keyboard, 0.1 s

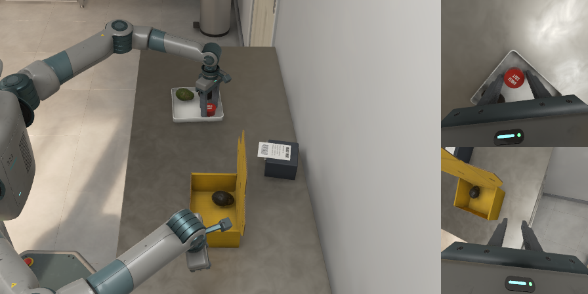R 5 1130 766, 17 91 37, 18 34 -92, 40. L 8 1294 1569, 0 100 0, -56 0 -83, 65. Base. Camera 1316, 3 69 72, 100 -4 0

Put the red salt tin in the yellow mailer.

L> x3
